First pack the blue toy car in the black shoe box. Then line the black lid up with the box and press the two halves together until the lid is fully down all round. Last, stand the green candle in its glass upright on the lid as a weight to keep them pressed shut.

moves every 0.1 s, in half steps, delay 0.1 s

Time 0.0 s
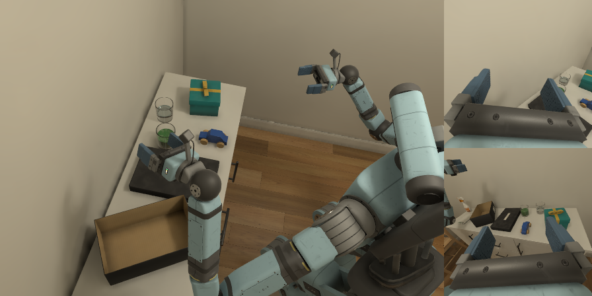C553 R596724500402507481481502598094e708795507 L472687387427507568565536567094e515771307

hold
R500496500 L500496500
R500486500e500486500 L500486500e500486500
R500472500e501472498 L500474500e502474501
R500460500e501460498 L500460500e500462500
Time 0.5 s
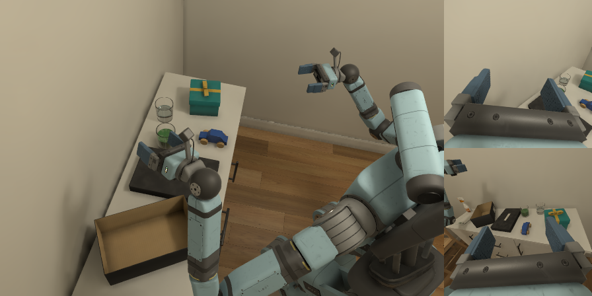C553 R596720500402507481481502598094e708791507 L472684387427507568565536567094e515768307

R500452500e498454504 L500452500e496452498
R500450500e496454504 L500450500e495448497
R500456500e499458502 L500456500e498454499
R500458500e500458500 L500456500e500456500
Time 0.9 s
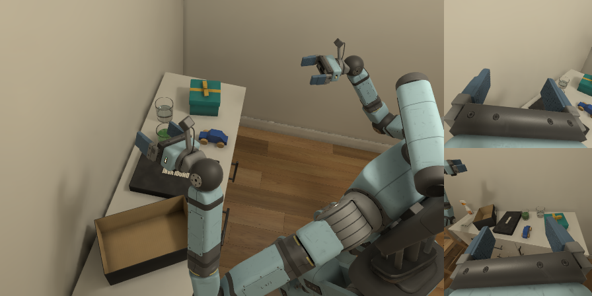C553 R596710500402507481481502598094e707782508 L472673387427507568565536567094e515757307

R500458500e500458500 L500458500e500458500
R500460500e500460500 L500460500e500460500
R500462500e500462500 L500462500e500462500
R500462500e500462500 L500462500e500462500
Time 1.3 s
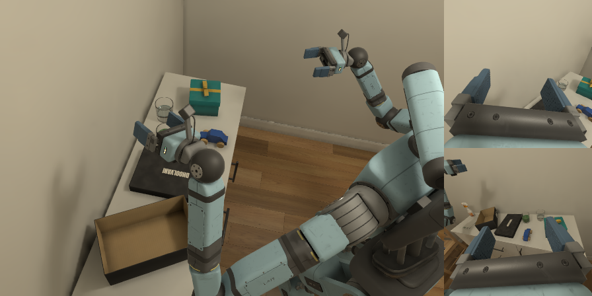C553 R596701500402507481481502598094e707773508 L472664387427507568565536567094e515748307

R500462500e500462500 L500460500e500462500
R500462500e501462498 L500462500e502464501
R500460500e501460498 L500462500e502462501
R500464500e504462497 L500464500e504466502
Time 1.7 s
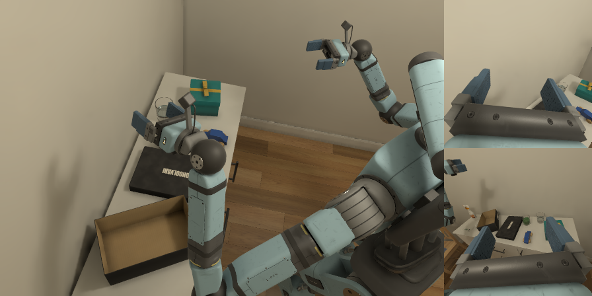C553 R596692500402507481481502598094e707764508 L472656387427507568565536567094e515739307

R500476500e507470495 L501474498e505476503
R500490500e506484496 Le505490503
Re501496498 L499498502
hold
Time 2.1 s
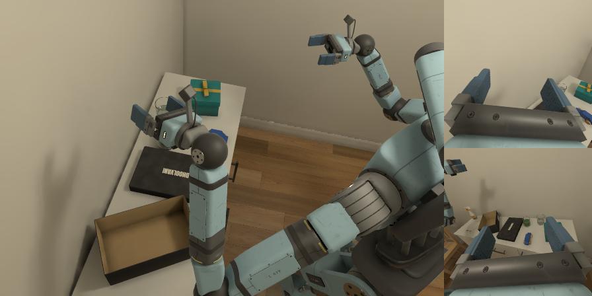C553 R596689500402507481481502598094e708760507 L472652387427507568565536567094e516737307

hold
hold
L504504506502504501500
L507510517505510503500
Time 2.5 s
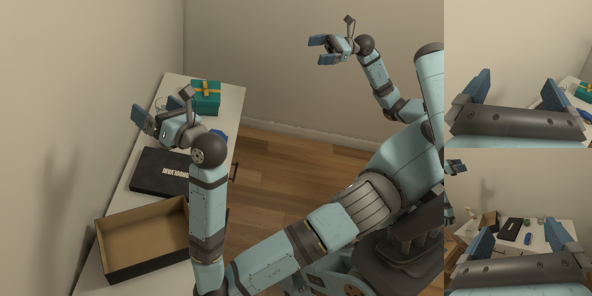C553 R596689500402507481481502598094e708760507 L472653387427506568566535566094e516737308

L512520533508520506500
L515526546512526508500
L519532552515530510500
L521534556515532510500
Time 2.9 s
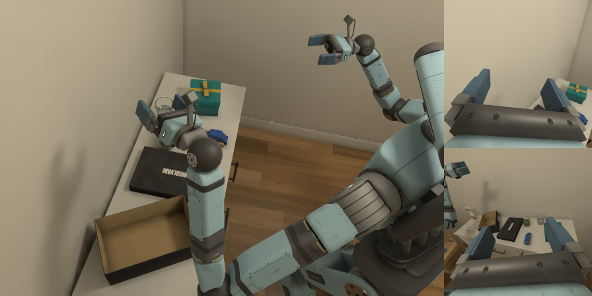C553 R596689500402507481481502598094e708760507 L476658396441496581575534557094e520747313

L521534556518532509500
L522532554521530508500
L521534551525526508500
L521534551529522506500
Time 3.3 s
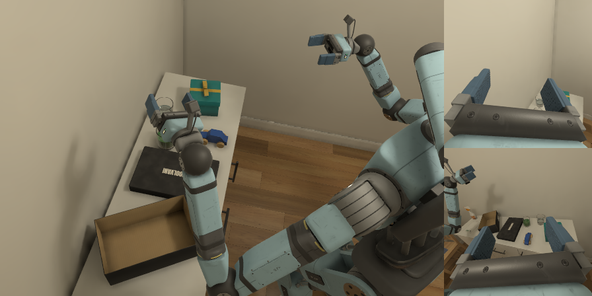C553 R596689500402507481481502598094e708760507 L480666408461479590584532544094e527759320

L520534548532518503500
L520534548533516501500
L517536547534514499500
L516538544535508497500
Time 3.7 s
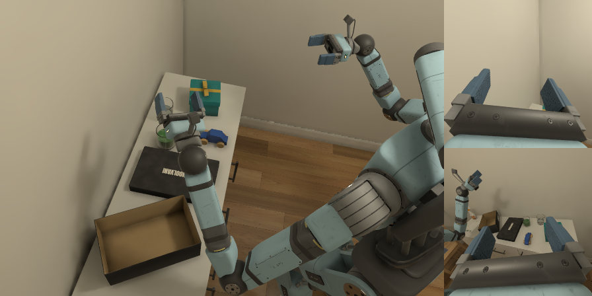C553 R596689500402507481481502598094e708760507 L485673419472457586589522540094e537771330

L512540542535502493500
L509542540533500488500
L509546540532496485500
L507548539530492484500
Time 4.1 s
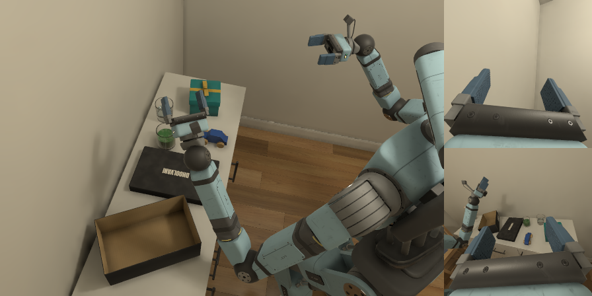C553 R596689500402507481481502598094e708760507 L487683428467438572590504544094e551782343

L504552540528490480500
L504556540523488476491
L504560540518484473500
L502560539517482471483
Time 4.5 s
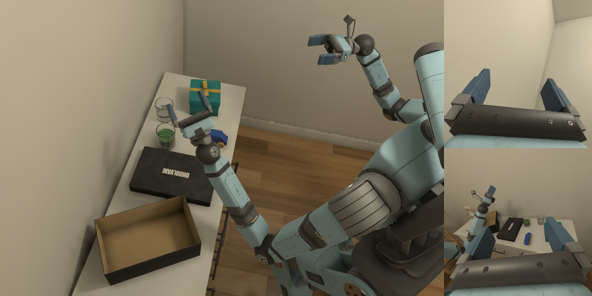C553 R596689500402507481481502598094e708760507 L488695437450434556584480551085e570789361

L502562539513482471500e529508506
L504566540509484469495e497504474
L506572537503484468500e513504493
L511572539497484467500
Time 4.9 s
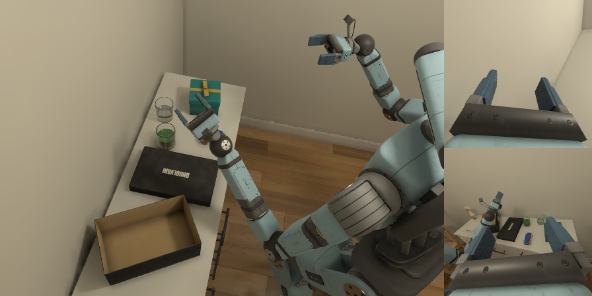C553 R596689500402507481481502598094e708760507 L489709445429445543569458559072e576790362

L514572543495484466500
L515570541493484465500
L516570539490486466500
L519570539489488468500
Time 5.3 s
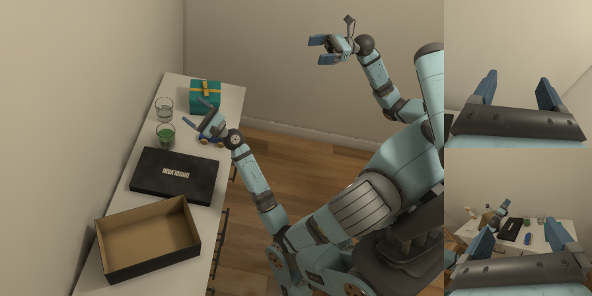C553 R596689500402507481481502598094e708760507 L492725454413468536548446569072e586791370

L523568539485490468500
L528566537482492469500e520496519
L529564535480494469500e501498507
L532564534477496470500e489498504
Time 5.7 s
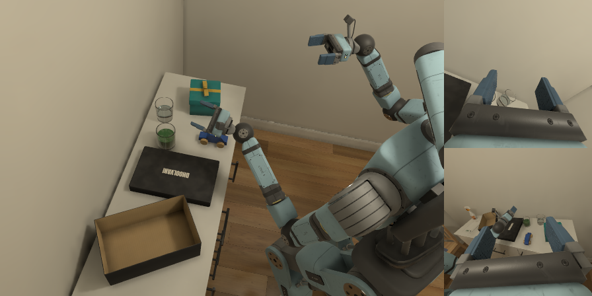C553 R596689500402507481481502598094e708760507 L498740463406494532530446579072e591790374

L534564535478496469500e489496508
L535564533478496469500e503494520
L537562532477498470500e495496518
L538558531474500471500e494496517
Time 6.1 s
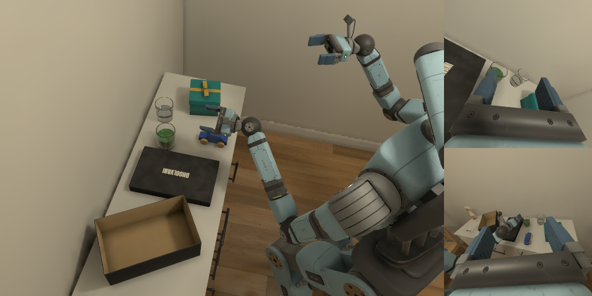C553 R596689500402507481481502598094e708760507 L506754470407521529517455588072e590789377

L540554527473502473500e508494524
L543552526472504475500e502494519
L546548523471506477500e487494512
L547548522471506477500e497492519
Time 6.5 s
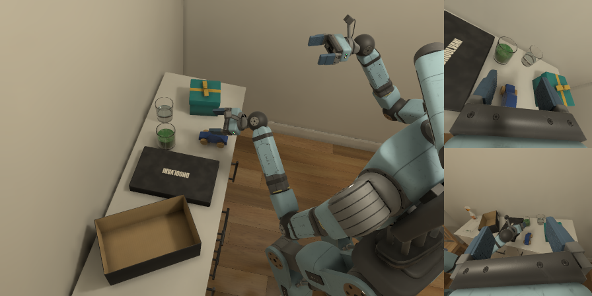C553 R596689500402507481481502598094e708760507 L514764475412541524512470595072e590788380

L547548522471506474500
L547546522471508474500
L546542521473508478500
L540538518476506481500e500492522
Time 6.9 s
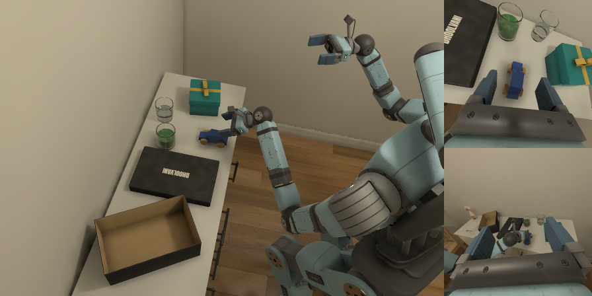C553 R596689500402507481481502598094e708760507 L526776480424563516514491599072e593786387

L529528514483504485500e485494512
L518520509488502489500e483494507
L510510503494502495500
hold
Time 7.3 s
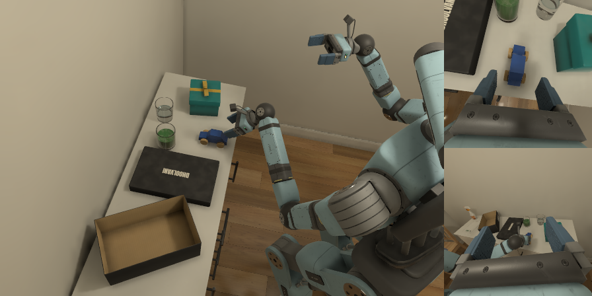C553 R596689500402507481481502598094e708760507 L531781483430571511516500599072e590785388

hold
hold
L487512503
L473526504
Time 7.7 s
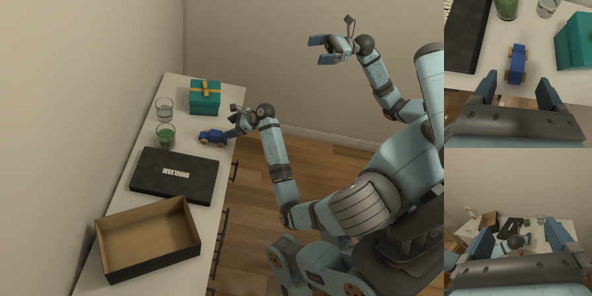C553 R596689500402507481481502598094e708760507 L530782483430571511516500599072e589785388

L456544507
L446556509
L445560508
L447552507
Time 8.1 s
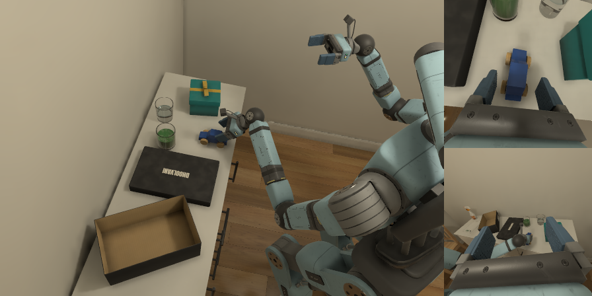C553 R596689500402507481481502598094e708760507 L520791484430571511516500599072e585785388

L463538506
L479522503
L491510500
hold
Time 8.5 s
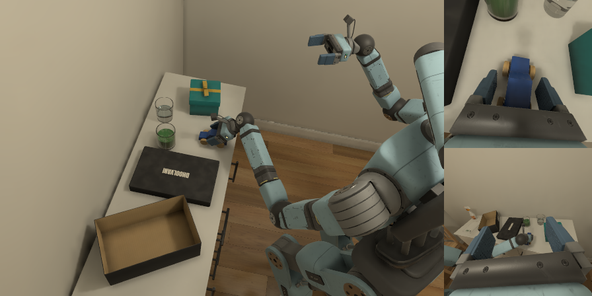C553 R596689500402507481481502598094e708760507 L513799485430571511516500599072e580784388

L500500500
L500500500500500500460
L500500500500500500460
L500500500500500500460
L500500500500500500468
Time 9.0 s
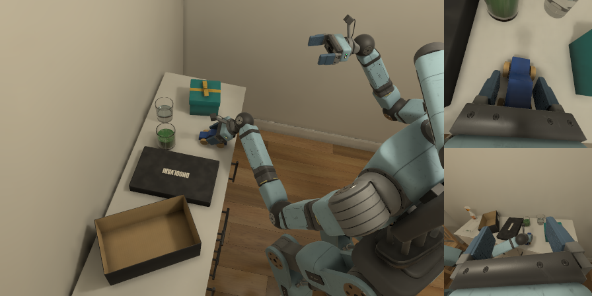C553 R596689500402507481481502598094e708760507 L513799485430571511516500599040e580784388

hold
hold
hold
L500500500500500500493
L500500500500500500504
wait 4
L499486502
L500468500
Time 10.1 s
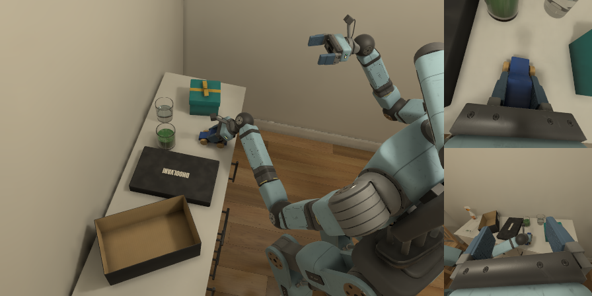C553 R596689500402507481481502598094e708760507 L513798485430571511516500599036e580784388

L496446491
L489432477
L478430455500502500500e491506482
L467436436500504500500
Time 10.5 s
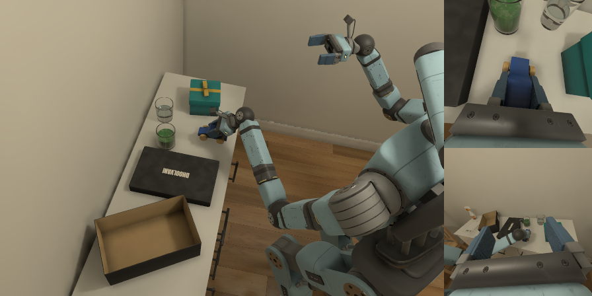C553 R596689500402507481481502598094e708760507 L511786482431571512517500599036e579783388

L463444423500506500500
L458448414
L457450413500504500500
L457450413500506500500e473506451
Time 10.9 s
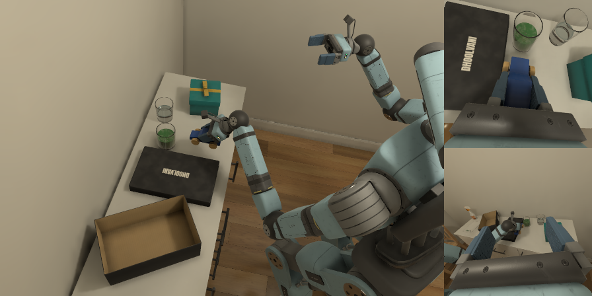C553 R596689500402507481481502598094e708760507 L502773462431571515521499598036e573786375

L457452413499506502500e475504452
L456458410499504502500e473504448
L455468408500504500500e471502443
L454480405498504499500e477502435
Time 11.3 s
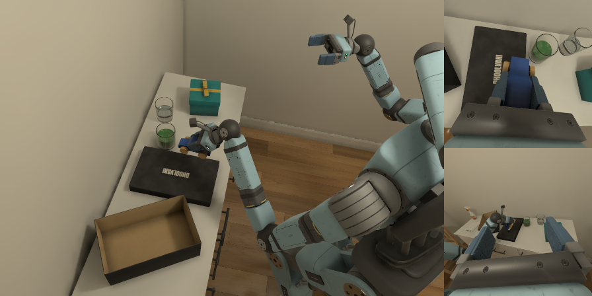C553 R596689500402507481481502598094e708760507 L492763442432571518525500597036e567787363

L454492405498506499500e482502430
L452498404500506500500e485502423
L451500401500506500500e473492403
L451500401e459480383
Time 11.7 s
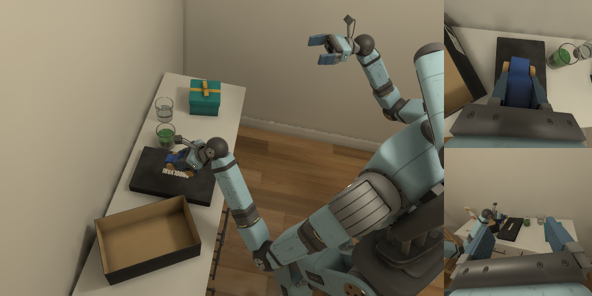C553 R596689500402507481481502598094e708760507 L483762423433571521529500596036e564788351

L451502401500504500500e454468369
L451502401500506500500e467464376
L453500402500506500500e473456376
L453500402500506500500e482454385
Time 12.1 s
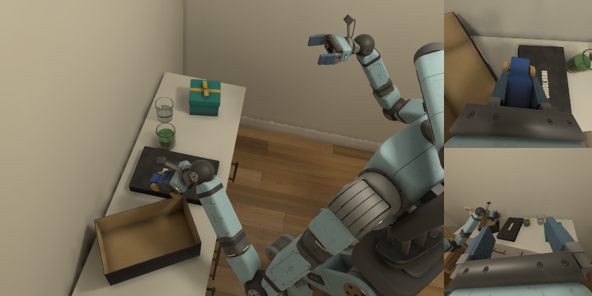C553 R596689500402507481481502598094e708760507 L471763399434571524533500594036e554779318

L452500400500506500500e486444385
L453502402499506502500e487432384
L455500408497506501500e491434399
L461500418498504499500e497440418
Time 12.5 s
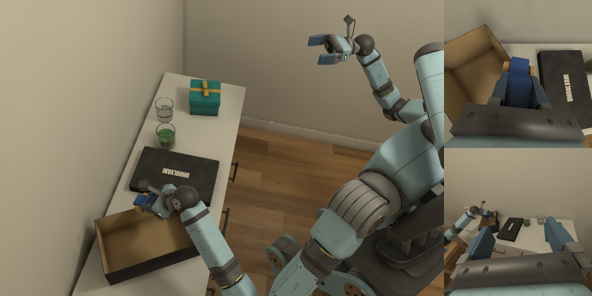C553 R596689500402507481481502598094e708760507 L460763377435571527538500592036e552765294

L471500438500502500500e496446433
L481500459e498464459
L490500479
L496500494500500500500
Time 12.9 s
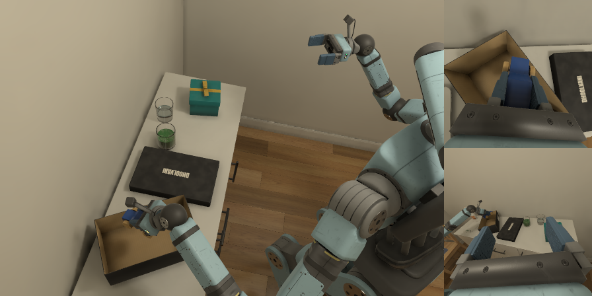C553 R596689500402507481481502598094e708760507 L456763368435571528539500592036e551757284

hold
hold
L502516501
L502536501
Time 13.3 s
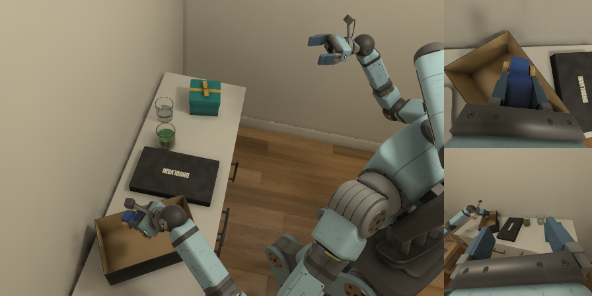C553 R596689500402507481481502598094e708760507 L456764368435571528539500592036e552758284

L500562500e505490485
L498584499e508490484
L498598499e518512500
L500598500e524528514
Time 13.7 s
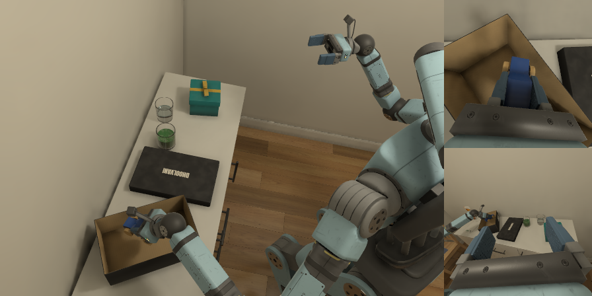C553 R596689500402507481481502598094e708760507 L455782368435571528539500592036e554758283

L500582500e521528515
L502564501e514520512
L503542499e504504502
L501522498500502500524e496492496
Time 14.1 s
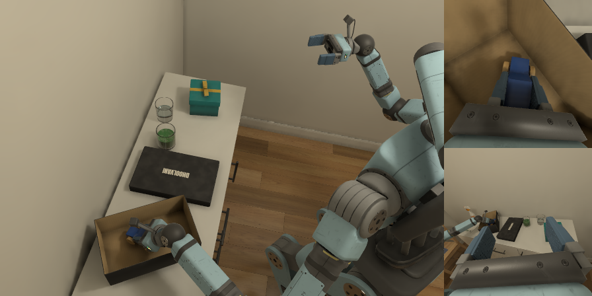C553 R596689500402507481481502598094e708760507 L455797368435571528539500592036e557762285

L500508500e494492495
hold
hold
hold
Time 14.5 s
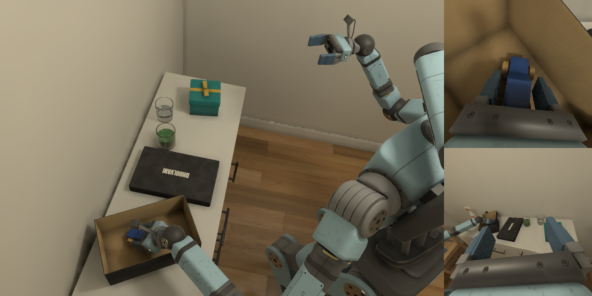C553 R596689500402507481481502598094e708760507 L455798368435571528540500592060e557761284

hold
L500484500
L500464500
L500438500e488480489
L500418500e482476486
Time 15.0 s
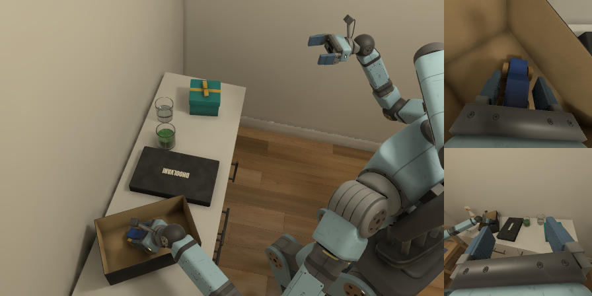C553 R596689500402507481481502598094e708760507 L455792368435571528540500592060e555758283

L500406500501498498500e478472486
L501404503501496498500e473472491
L506418510501492494500e472480502
L511436519504486488500
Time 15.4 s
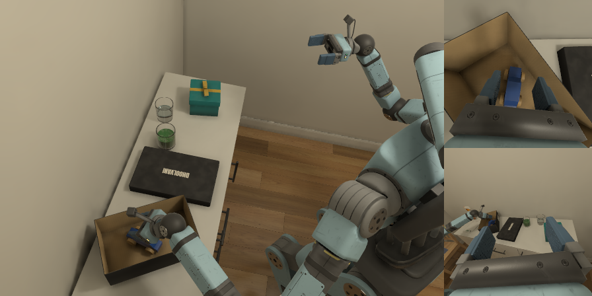C553 R596689500402507481481502598094e708760507 L456772368435571527538499592060e550753281

R500500500 L514454525506478483500
L518468531507472481500
L519476534507470481500
L520480535507470481500
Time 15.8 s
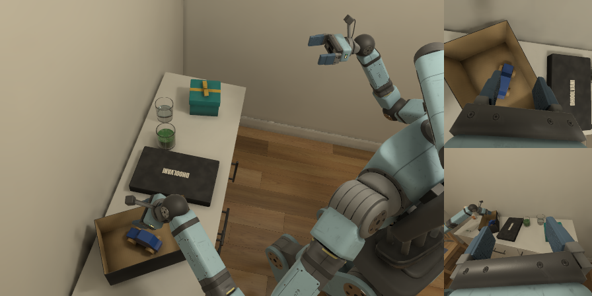C553 R596689500402507481481502598094e708760507 L459763374441578520520491597060e542754288

L522484536509470482500e474518547
L522486536510470485500e478522552
L521492538509468487500
L523496539511466488500
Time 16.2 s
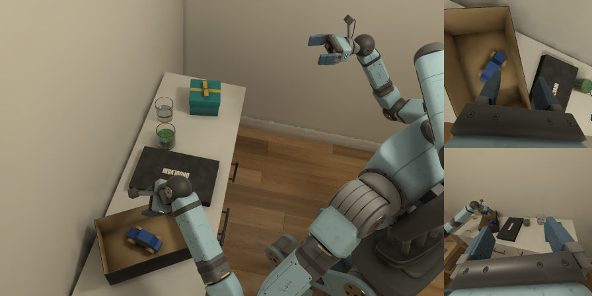C553 R596689500402507481481502598094e708760507 L464759381447584513499484599060e538757296

L522498540510466489500
L522500540511468492500
L522502540512468495500
L523504543513466496500e507534562
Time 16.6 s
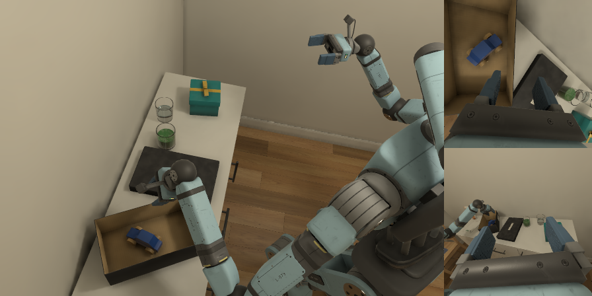C553 R596689500402507481481502598094e708760507 L469759391451587506469476592060e535763311

L523508543513466497500e512536564
L525510544513466500494
L523512543514466503500
L522514545513468505468
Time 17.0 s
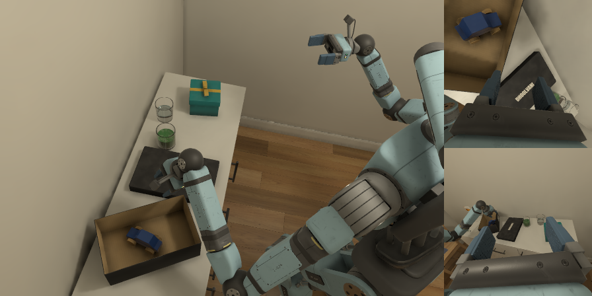C553 R596689500402507481481502598094e708760507 L474761400451587502446468578057e539771324

L522518545515468505500
L523518543516468508467
L521520542516468508500
L521522542518470509500
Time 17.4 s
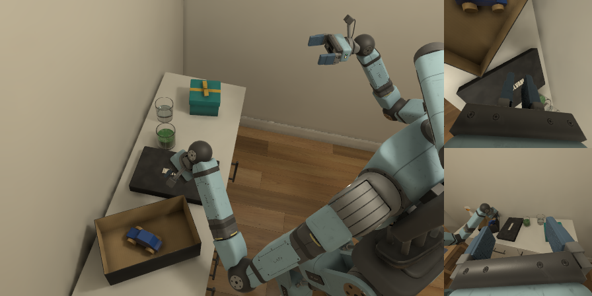C553 R596689500402507481481502598094e708760507 L479764410446584499431457558000e544777335

L521526542517470511500
L519530541517470511500
L519532541519472512500
L520536539519472512500
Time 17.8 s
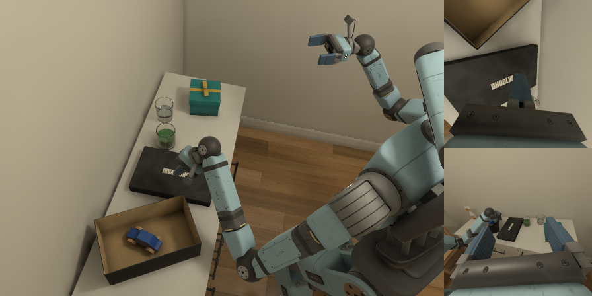C553 R596689500402507481481502598094e708760507 L484770419440580497424445534000e552782343

L520542539519470512500e552526540
L520546539520472510500
L519546537520474510500
L517542533518476509500
